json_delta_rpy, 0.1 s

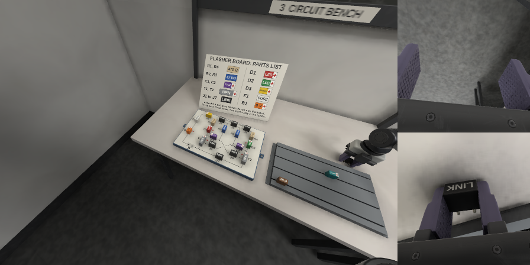R 189 -768 -5, 0 0 -100, -92 -40 0, 32. L 526 452 263, 0 0 -100, 64 -77 0, 94. Base. Head -25 52. Camera 228 -32 552, 56 -26 -79, -42 -91 0

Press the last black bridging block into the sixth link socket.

{"right": {"position": {"x": -0.2, "y": 0.7, "z": 3.0}, "grip": 0.00}}
